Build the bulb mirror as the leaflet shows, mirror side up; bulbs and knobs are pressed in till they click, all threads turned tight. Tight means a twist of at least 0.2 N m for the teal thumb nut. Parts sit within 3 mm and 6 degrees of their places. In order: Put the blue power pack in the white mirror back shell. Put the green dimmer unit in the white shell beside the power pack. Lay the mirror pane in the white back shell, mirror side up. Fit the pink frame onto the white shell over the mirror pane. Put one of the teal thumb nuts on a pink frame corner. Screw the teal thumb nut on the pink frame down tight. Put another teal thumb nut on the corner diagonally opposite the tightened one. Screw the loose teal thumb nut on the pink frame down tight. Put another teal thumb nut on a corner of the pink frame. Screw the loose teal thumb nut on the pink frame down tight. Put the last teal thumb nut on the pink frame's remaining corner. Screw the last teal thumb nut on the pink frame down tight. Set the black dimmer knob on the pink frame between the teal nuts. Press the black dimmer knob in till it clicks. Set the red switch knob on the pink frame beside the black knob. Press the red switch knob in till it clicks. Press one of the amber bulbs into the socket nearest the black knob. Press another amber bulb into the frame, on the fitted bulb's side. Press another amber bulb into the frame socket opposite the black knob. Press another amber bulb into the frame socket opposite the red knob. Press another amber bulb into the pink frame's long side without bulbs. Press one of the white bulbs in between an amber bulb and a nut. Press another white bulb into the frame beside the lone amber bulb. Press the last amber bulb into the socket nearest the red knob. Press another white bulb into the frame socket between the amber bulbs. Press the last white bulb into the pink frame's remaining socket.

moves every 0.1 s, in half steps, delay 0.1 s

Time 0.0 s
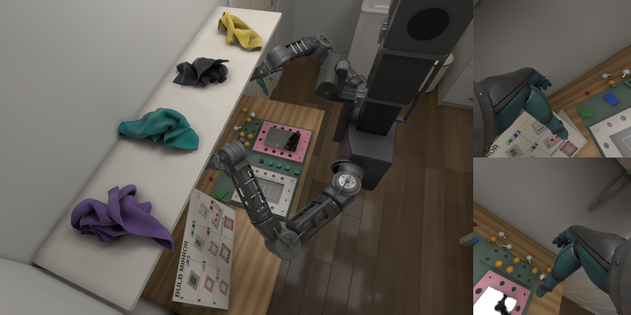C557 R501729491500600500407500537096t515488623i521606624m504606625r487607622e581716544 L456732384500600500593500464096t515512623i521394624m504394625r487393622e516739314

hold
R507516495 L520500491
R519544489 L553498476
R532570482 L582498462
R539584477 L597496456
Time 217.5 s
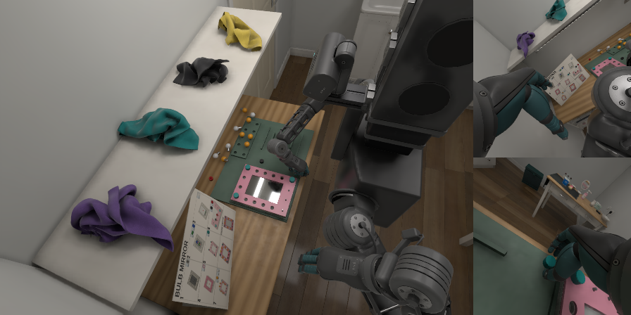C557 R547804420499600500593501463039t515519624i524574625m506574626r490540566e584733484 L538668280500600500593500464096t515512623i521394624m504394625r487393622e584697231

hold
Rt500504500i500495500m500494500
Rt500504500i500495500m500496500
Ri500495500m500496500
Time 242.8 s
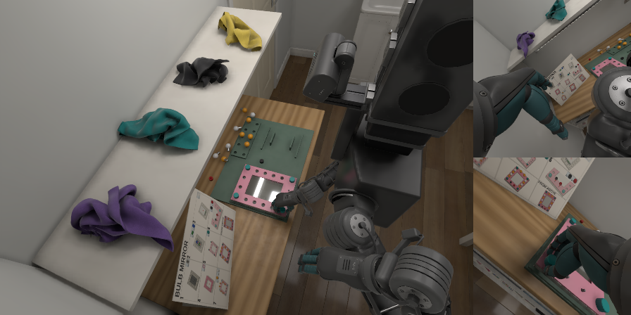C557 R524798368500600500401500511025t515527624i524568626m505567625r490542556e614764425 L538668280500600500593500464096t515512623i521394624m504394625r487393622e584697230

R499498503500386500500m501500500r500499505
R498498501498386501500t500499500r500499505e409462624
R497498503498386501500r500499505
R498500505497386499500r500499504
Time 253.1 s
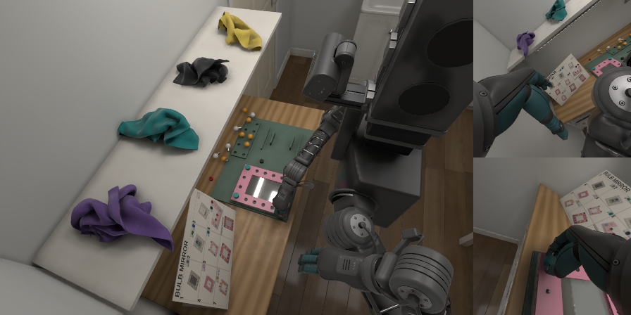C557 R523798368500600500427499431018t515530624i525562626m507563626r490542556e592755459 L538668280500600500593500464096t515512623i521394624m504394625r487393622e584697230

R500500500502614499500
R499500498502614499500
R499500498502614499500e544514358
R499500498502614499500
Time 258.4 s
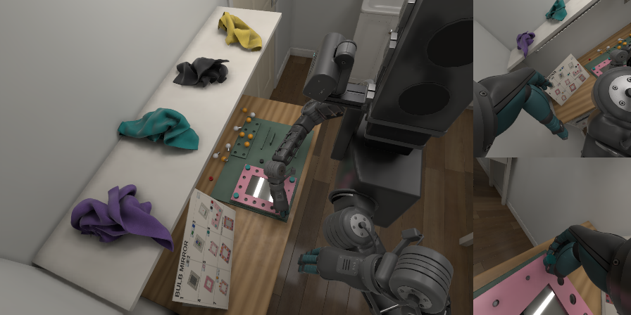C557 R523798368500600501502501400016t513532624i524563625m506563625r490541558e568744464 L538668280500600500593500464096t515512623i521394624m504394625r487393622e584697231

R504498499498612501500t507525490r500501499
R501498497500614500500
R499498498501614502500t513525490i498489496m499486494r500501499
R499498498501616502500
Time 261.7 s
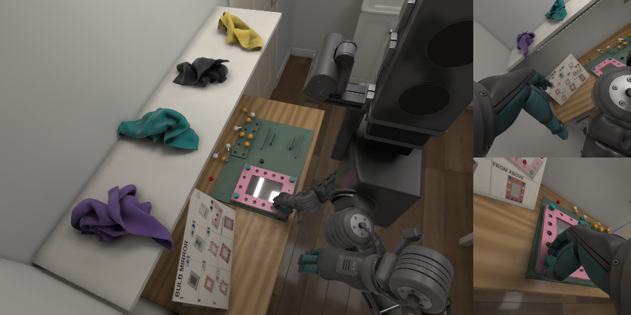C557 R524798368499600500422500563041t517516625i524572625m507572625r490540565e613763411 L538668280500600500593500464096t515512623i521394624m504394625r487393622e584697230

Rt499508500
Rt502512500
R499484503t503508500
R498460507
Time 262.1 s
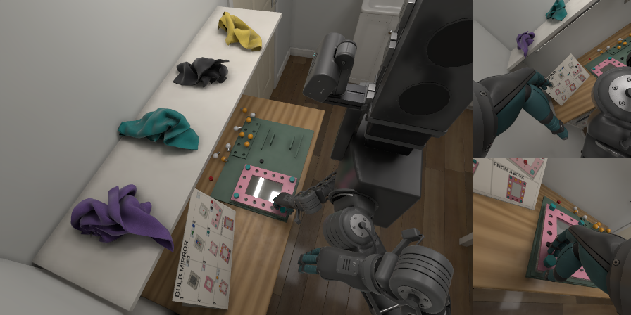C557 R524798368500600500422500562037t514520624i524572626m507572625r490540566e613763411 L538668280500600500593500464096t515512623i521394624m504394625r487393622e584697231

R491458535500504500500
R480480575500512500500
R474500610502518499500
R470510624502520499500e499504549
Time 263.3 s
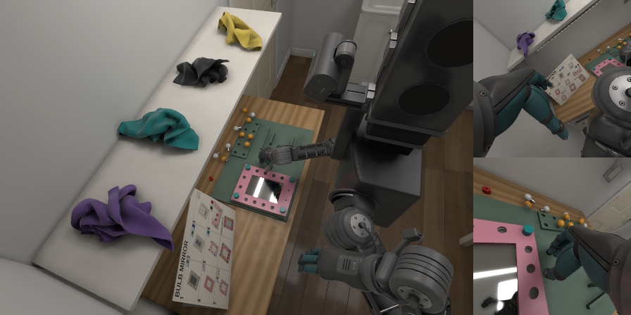C557 R508796432500600501448499586035t515522625i524572626m507572625r490540566e609764433 L538668280500600500593500464096t515512623i521394624m504394625r487393622e584697231

R487504552
R496502523
R499500504503502501500
hold
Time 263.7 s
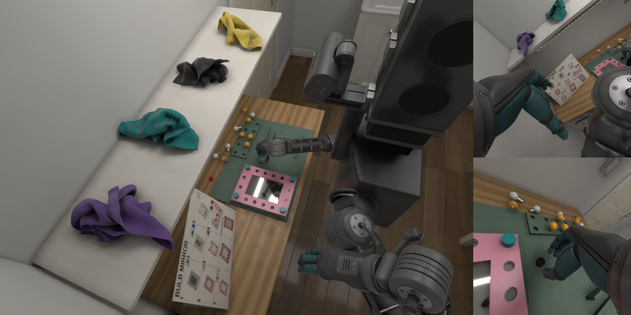C557 R506797441500600501452499588035t515522625i524572626m507572625r490540566e607763436 L538668280500600500593500464096t515512623i521394624m504394625r487393622e584697231

hold
hold
R491516499t500503500i500498500m500498500
R484530497500498500500t501508498i499495499m500496499r500500499
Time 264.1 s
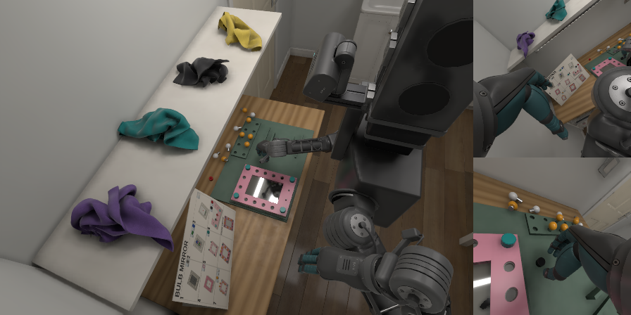C557 R506797441500600501453499588035t515522625i524572626m507572625r490540566e607763436 L538668280500600500593500464096t515512623i521394624m504394625r487393622e584697231

R484536497t500503499i500497499m500498499r500500501
R491530499t500498500i500501500m499500500r500500501
R497518499i500502501m500501501
hold
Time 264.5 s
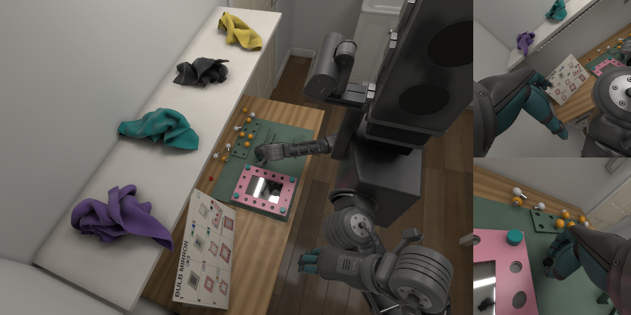C557 R503804441500600501452499588030t515525624i524570625m506570625r490540566e605763435 L538668280500600500593500464096t515512623i521394624m504394625r487393622e584697231

hold
hold
Rt500505501i500494500m500494500
hold
Rt500505500i500493500m500494500
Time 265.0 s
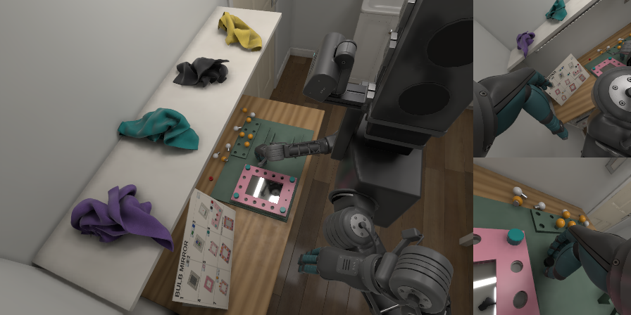C557 R503804441500600501452499588027t515525625i523567626m507567626r490540566e605763435 L538668280500600500593500464096t515512623i521394624m504394625r487393622e584697231

Rt500506500i500493500m500494500
Rt500506500i500494500m500494500
Rt500503500m500494500
Rt500504499i500496499m500498499r500500499
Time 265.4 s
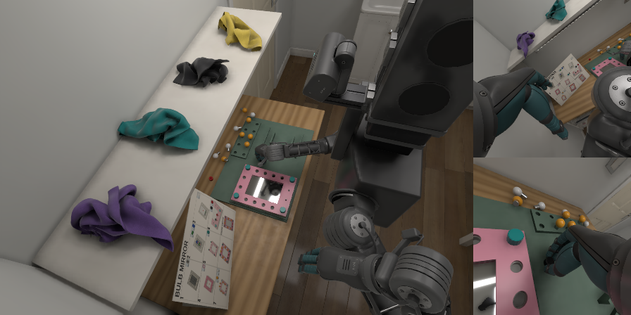C557 R503804441500600501452499588017t515530625i524561626m507561626r490540566e605763435 L538668280500600500593500464096t515512623i521394624m504394625r487393622e584697231

Rt501509497i499495498m500497498r500500498
R500498500t501511497r500500497
R501476497r500500497
R503456490i499495498m499496498r500500497
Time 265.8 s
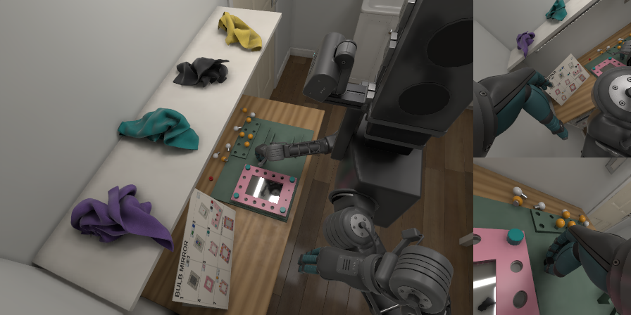C557 R503803441500600501452499588015t515530625i524561626m507561626r490540564e605763435 L538668280500600500593500464096t515512623i521394624m504394625r487393622e584697231

R517456460i499494498r500500497e502502495
R532470425e506500504
R545482401t501510497r500500497e512500491
R547484394t501512496i499494498m500496498e514502469
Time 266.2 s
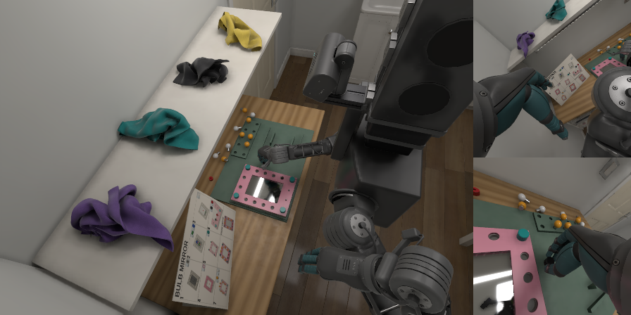C557 R508795430499600502452498588015t515530625i524560626m506560625r490540561e606764435 L538668280500600500593500464096t515512623i521394624m504394625r487393622e584697230

R550488386i499493498m500495498r500501497e516504451
R550488386e517504447
R548486387r500501498e520502433
R547488389r500501499e522498430
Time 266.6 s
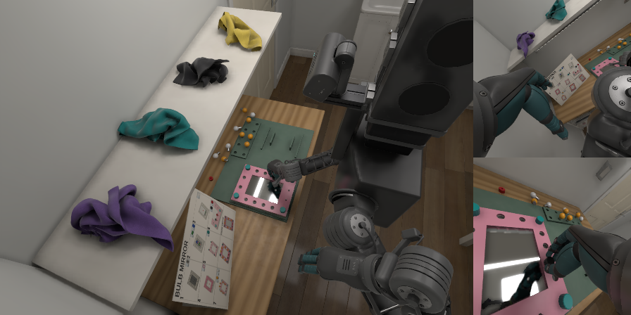C557 R517793409499600502452498588014t515531624i524560626m506561625r490541557e609764426 L538668280500600500593500464096t515512623i521394624m504394625r487393622e584697231

R546488392e516496439
R544492403r500502499
R530508432
R518522462
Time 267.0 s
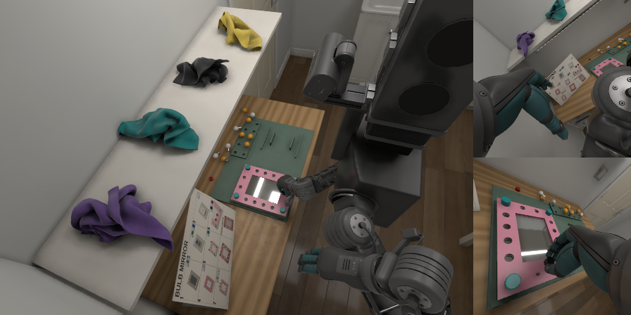C557 R528791385499600501452498588014t515531624i524560626m506561625r490543556e613764413 L538668280500600500593500464096t515512623i521394624m504394625r487393622e584697230

R505520485
hold
hold
hold
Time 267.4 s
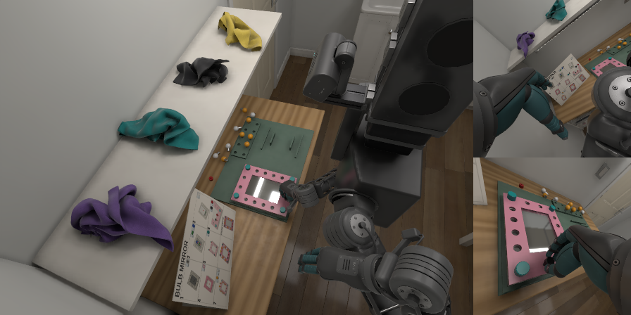C557 R529794381499600501452499588014t515531624i524560626m506561625r490544556e614763411 L538668280500600500593500464096t515512623i521394624m504394625r487393622e584697231

R500504500
R500508500
R500510500
R498510501
R498512501
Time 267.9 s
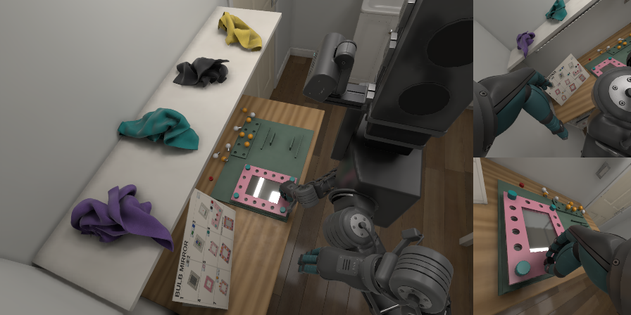C557 R529795381500600501452499588014t515531624i524560626m506561625r490544556e614763411 L538668280500600500593500464096t515512623i521394624m504394625r487393622e584697231

R500510500
R502506499
hold
hold
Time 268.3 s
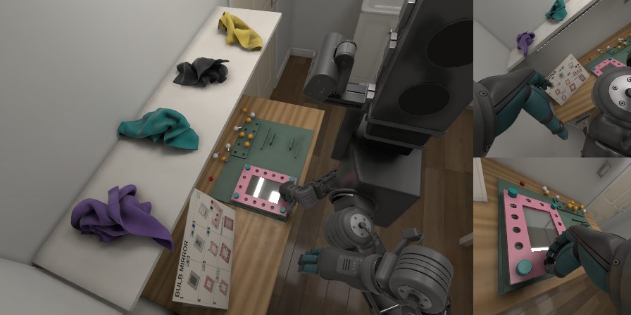C557 R529797381499600501452499588014t515531624i524560626m506560625r490544556e615763411 L538668280500600500593500464096t515512623i521394624m504394625r487393622e584697231

R500500500
Rt501509498i499494498m500497499
Rt500503499i500498499m500499499
Rt500499500i500501500m500501500
Rt500497500i500503500m500503500
Rt500495500i500505500m500505500
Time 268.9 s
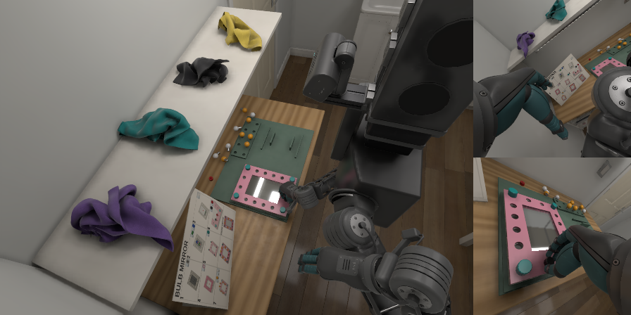C557 R529797381500600501452499588017t515530624i524561626m506561625r490544556e615763411 L538668280500600500593500464096t515512623i521394624m504394625r487393622e584697231

Rt500495500i500507500m500505500r500498504
Rt500499500i500505500r500497506
Ri499502500r500497507
Rr500499506
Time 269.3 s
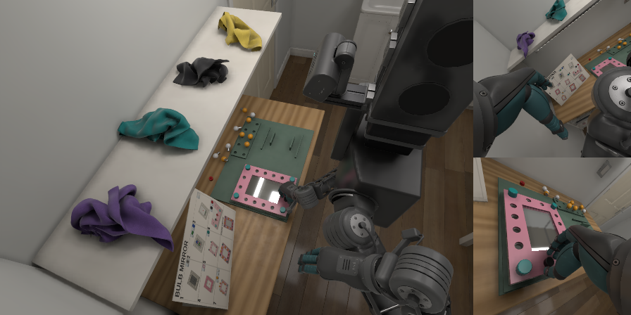C557 R529797381500600501452499588027t515525624i524568626m506567625r490541559e615763411 L538668280500600500593500464096t515512623i521394624m504394625r487393622e584697231

Rr500500504
R500498500
R500490500r500500501
R501484497498500501500
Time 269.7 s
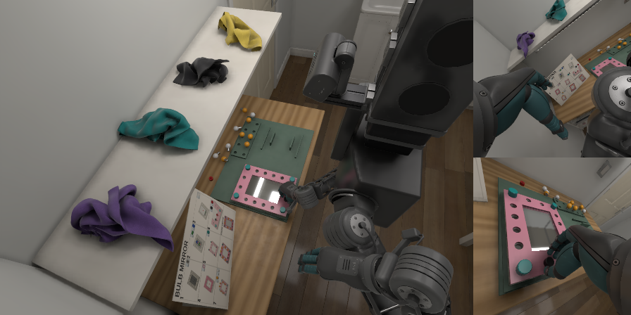C557 R529797381500600501452499588026t515526624i523568626m506567625r490540565e615763411 L538668280500600500593500464096t515512623i521394624m504394625r487393622e584697231

R501488497
R500494500
hold
hold
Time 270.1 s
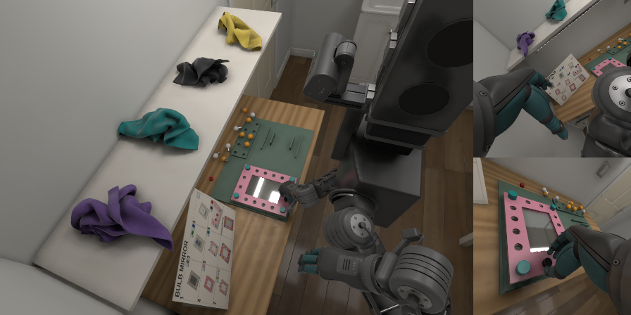C557 R529795381499600500452499588026t515526624i523568626m506567625r490540566e615763411 L538668280500600500593500464096t515512623i521394624m504394625r487393622e584697231

Rt500506500i500493500m500494500
Rt500502500i500498500m500499500
Rt500507499i500496499m500497499r500500499
Rt500504500i500494500m500495500r500500501
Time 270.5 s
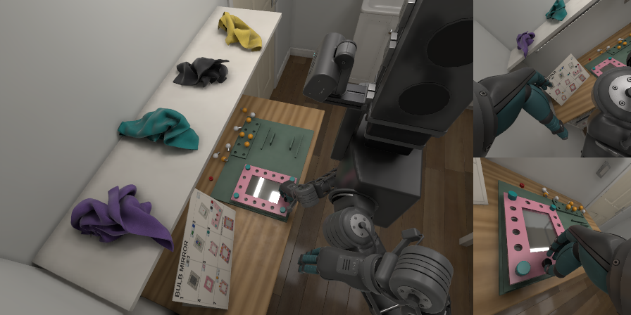C557 R529795381499600500452499588020t515530624i523564626m506564625r490540566e615763411 L538668280500600500593500464096t515512623i521394624m504394625r487393622e584697231

Ri500495500m500495500r500500501
Rt500503500i500495500m500496500
Rt499500500i500499500m500499500
Rt500504499i500497499m500498499r500500499
Rt500502500i500499500m500498500r500500499
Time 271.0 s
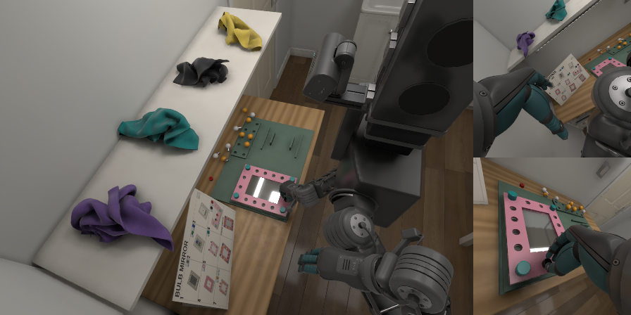C557 R529795381499600500452499588009t515534624i523558625m506559625r490540566e615763411 L538668280500600500593500464096t515512623i521394624m504394625r487393622e584697231

Rt501503499i500498499m500499499
Rt501506498i499496499m500497499r500500498
Rt500500501i500499500m501500500r500500501
Rt500503500i500499500m500499500r500500499
Rt500506498i500498499m500497499r500500497
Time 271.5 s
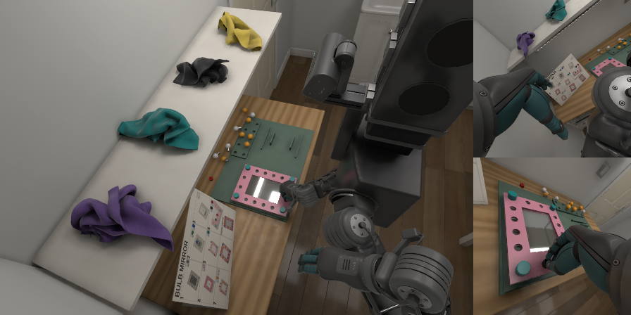C557 R529795381499600500452499588002t515539624i523555625m506557624r490540565e615763411 L538668280500600500593500464096t515512623i521394624m504394625r487393622e584697231

Rt500498501i500502501m500500501r500500501
hold
hold
R500498500
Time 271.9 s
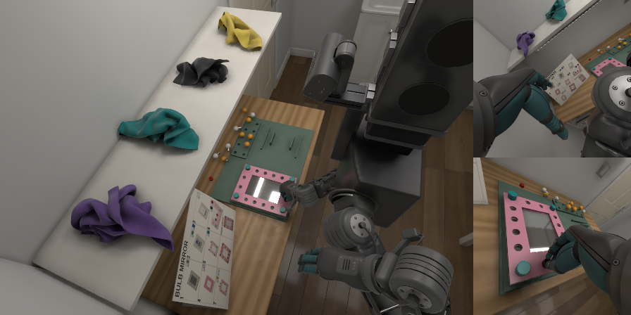C557 R529795381499600500452499588004t515537625i523557626m506556625r490540566e615763411 L538668280500600500593500464096t515512623i521394624m504394625r487393622e584697231

R500500500
R500506500
R500514500
R502518499
R502522499
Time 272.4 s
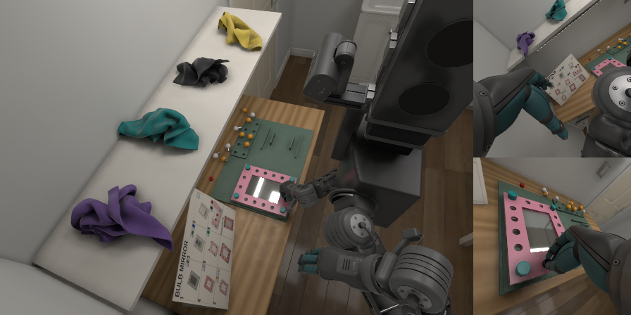C557 R529795381499600500452499588005t515537625i523557626m506556625r490540566e615763411 L538668280500600500593500464096t515512623i521394624m504394625r487393622e584697231

Rt500501499i501500500m500502502
Rm500503502
R504508499i501501500m500504503
R506498498
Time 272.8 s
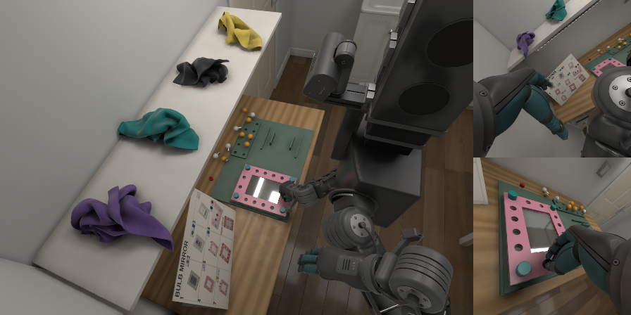C557 R528796381499600500452499588004t515536624i524556625m506555623r490540566e615763411 L538668280500600500593500464096t515512623i521394624m504394625r487393622e584697231

R504498501m500504503
R503500501m500504503
hold
hold
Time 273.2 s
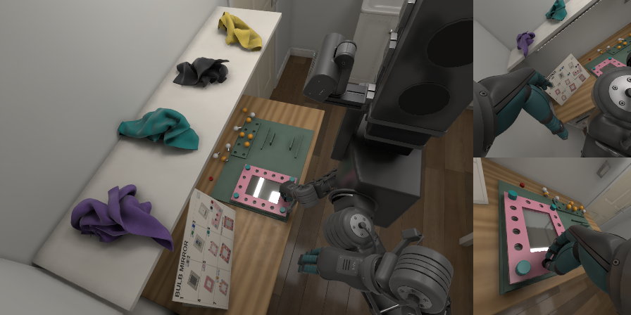C557 R529795381499600500452499588005t515537624i524557626m506556626r490540566e615763411 L538668280500600500593500464096t515512623i521394624m504394625r487393622e584697230

Rt500489501i499511500m500516501
Rm500518500
Rt500491500m501518500
R500500500i500503500m500502499
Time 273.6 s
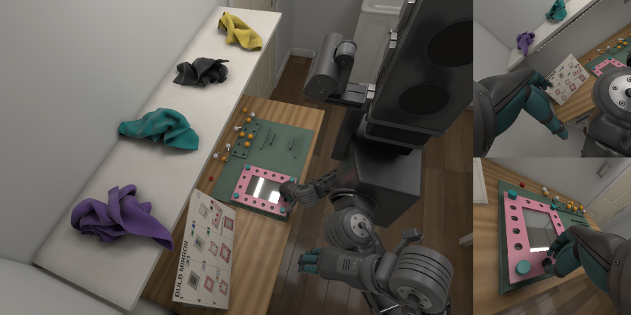C557 R529795381499600500452499588026t515528625i523566625m506571626r490540566e615763411 L538668280500600500593500464096t515512623i521394624m504394625r487393622e584697230

Rm500495500
Rm500494500
R500498500
hold
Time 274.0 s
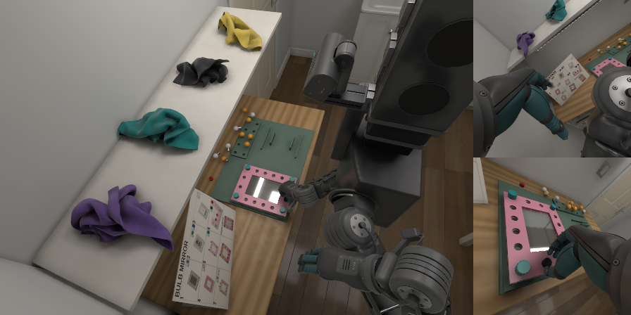C557 R529795381499600500452499588027t515526624i524568626m506569626r490540566e615763411 L538668280500600500593500464096t515512623i521394624m504394625r487393622e584697230

hold
hold
R500504500
R498514501
R499518503
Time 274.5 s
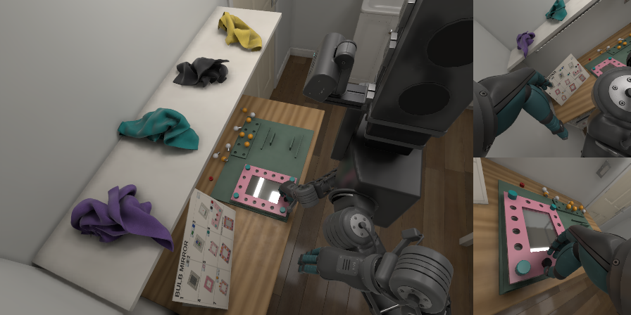C557 R529796381499600500452499588027t515526624i524568626m506568626r490540566e615763411 L538668280500600500593500464096t515512623i521394624m504394625r487393622e584697230

R501512502
hold
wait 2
Rt500504500i500495500m500494499
hold
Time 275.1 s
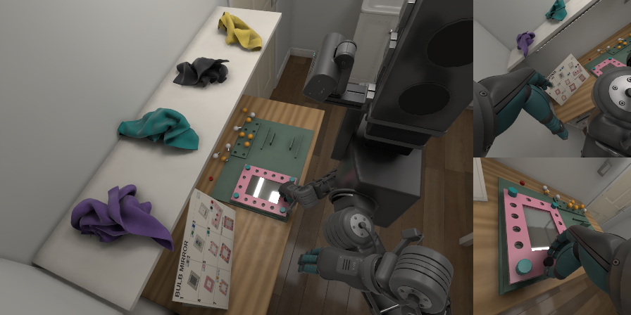C557 R529798381499600500452499588027t515526624i524568626m506568626r490540566e615763411 L538668280500600500593500464096t515512623i521394624m504394625r487393622e584697231

Rt500504500i500494500m500494500
Rt500504500i500494500m500495500
Rt500499500i500494500m500495500
Ri500499500m500497500
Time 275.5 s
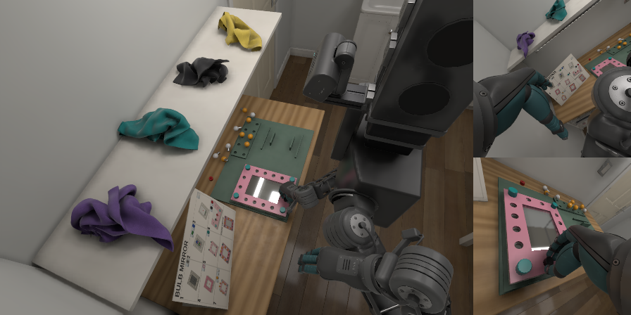C557 R529798381499600500452499588018t515529624i524563626m506562625r490540566e615763411 L538668280500600500593500464096t515512623i521394624m504394625r487393622e584697231

Rt501506499i499497499m500498499r500500499
Rt501513497i499495498m500497498r500500497
Rt502516495i499492497m499495497
Rm499494497r500500497
Rt501515496i498491497m499493497r500500497
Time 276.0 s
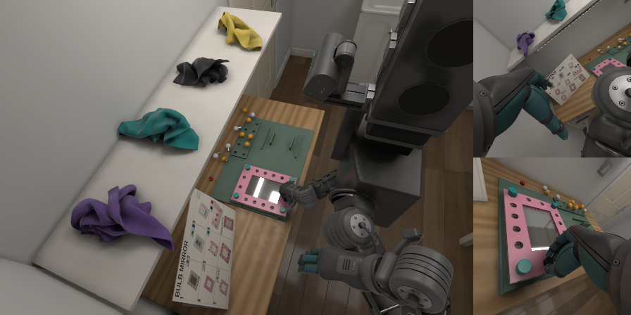C557 R529798381499600500452499588014t515531624i524561626m506560625r490540563e615763411 L538668280500600500593500464096t515512623i521394624m504394625r487393622e584697231

Rt501514496r500500497
Rm500494498r500500497
R500498500
R500496500r500501497
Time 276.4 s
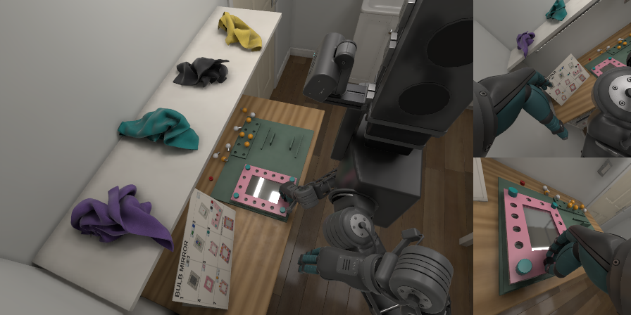C557 R529798381499600500452499588014t515531624i524561626m506559625r490540560e615763411 L538668280500600500593500464096t515512623i521394624m504394625r487393622e584697231

R500494500
R500494500
Rr500501499e493502505
hold
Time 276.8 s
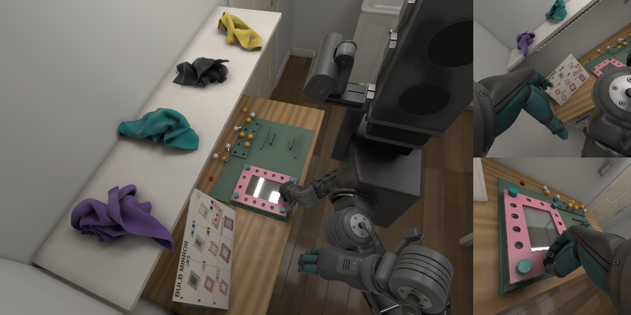C557 R529797381499600500452499588014t515531624i524561626m506559625r490541557e615763411 L538668280500600500593500464096t515512623i521394624m504394625r487393622e584697230

hold
Ri499490497r500501499
Rt501507499i499495499m500497499
R500494500t500499500i499500500m500499500r500499500
Rt500498500i499502500m500502500r500499501
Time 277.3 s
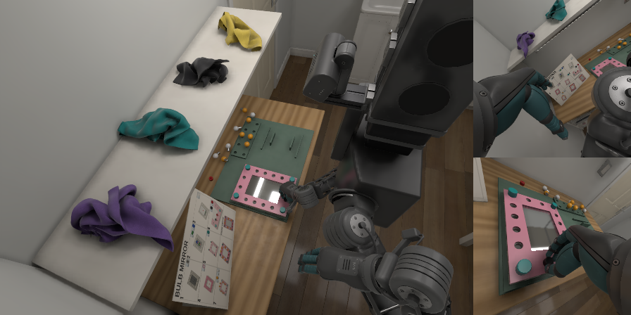C557 R529797381499600501452499588014t515531624i524561626m506560626r490543556e615763412 L538668280500600500593500464096t515512623i521394624m504394625r487393622e584697230

Rt500496500i500504500m500504500
Rt500492499i500509499m500510499r500499503
Rt500495500r500499505
Ri500504500r500499506
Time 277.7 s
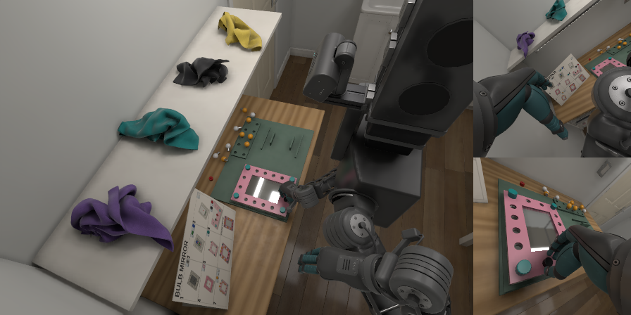C557 R529796381499600500452499588028t515524624i523568626m506567625r490541558e615763412 L538668280500600500593500464096t515512623i521394624m504394625r487393622e584697230

Rr500499506
hold
hold
R500492500r500500501
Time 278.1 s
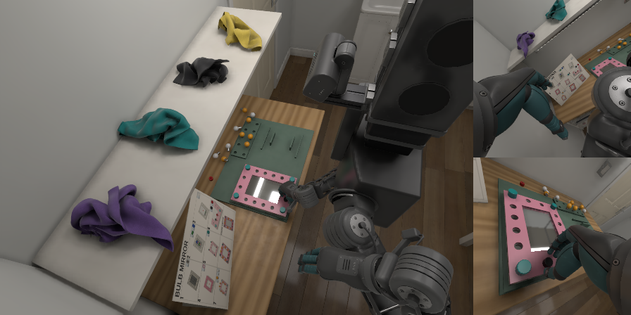C557 R529797381499600500452499588032t514523624i523570626m506570625r490540565e615763412 L538668280500600500593500464096t515512623i521394624m504394625r487393622e584697230

R500476500
R500466500
R500466500
R500476500
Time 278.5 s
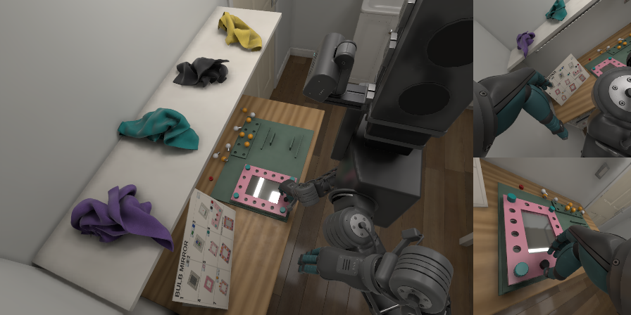C557 R529792381499600500452499588032t514523624i523570626m506570625r490540566e614763411 L538668280500600500593500464096t515512623i521394624m504394625r487393622e584697230

R500488500
hold
R500500500
hold
Rt500499500i500502500m500499500
Rt500492502i499511502m500491496
Rt500479501i496523501m499476477
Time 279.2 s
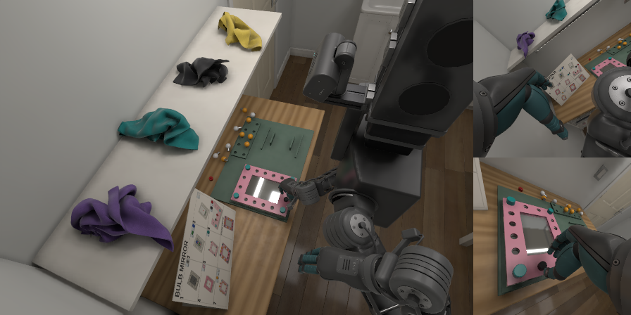C557 R529789381499600500452499588032t514523624i523570626m506570625r490540566e614763410 L538668280500600500593500464096t515512623i521394624m504394625r487393622e584697230

Rt501471499i494526499m500477462
Rt501473497i495523496m500487462
Ri496514496m501498476
Rm501499489
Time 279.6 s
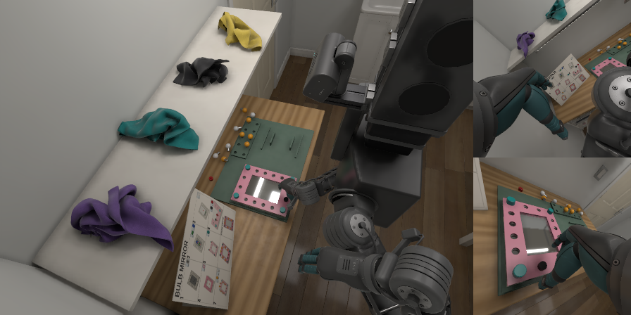C557 R529789381499600500452499588062t515495625i518599626m506545587r490540566e614763410 L538668280500600500593500464096t515512623i521394624m504394625r487393622e584697230

Ri498502499m500499494
Ri499500500
Rt500501500i500498501
R481500511496496501500t500512501i500481502
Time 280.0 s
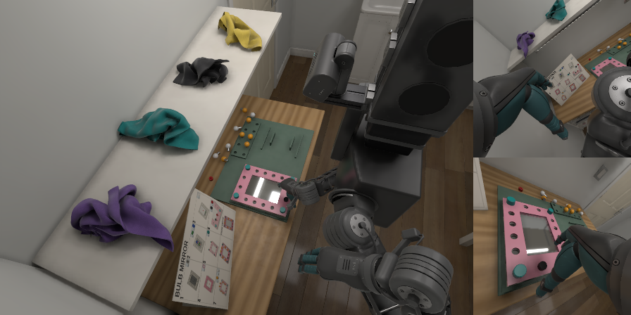C557 R529789381499600500452499588072t515488623i515606623m506544575r490540566e614763410 L538668280500600500593500464096t515512623i521394624m504394625r487393622e584697230

R448500527489488504500t500514502i500482502
R415500548482482509500t500515501i500487500e468506539
R394500560477476513500t500513500i500489500e459508551
R382500566476472515500t500511500i500488500e448506568
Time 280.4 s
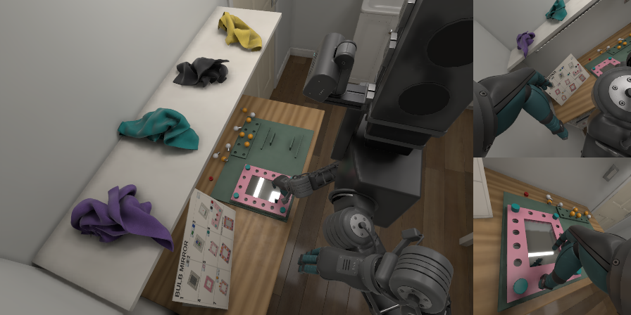C557 R522789385498600495447503585052t515499625i515588626m506544574r490540566e610764414 L538668280500600500593500464096t515512623i521394624m504394625r487393622e584697230

R377500566475472518500t500511500i500488500e429498604
R376500568475474518500t500511500i500495500e420486627
R375500573473474520500t500509500i500495500e433480607
R377504570473474520500t500500499i500495499e446478575
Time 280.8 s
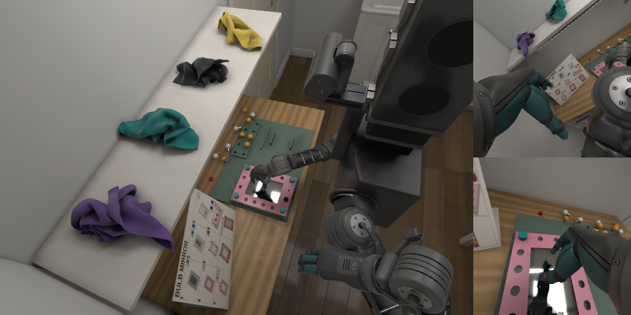C557 R494789399489596475430511570029t515516625i515575626m506544574r490540566e596764434 L538668280500600500593500464096t515512623i521394624m504394625r487393622e584697231

R377510566474474522500t500504499i500489498m501500498r500501498e450478554
R377520566477476523500t500502500i500498500m501500500r500501500e446476545
R382534566477478525500t500508499i500496499m500500499r500500499e442472538
R386546562479478525500t500501500i500502500m500500501r500500501
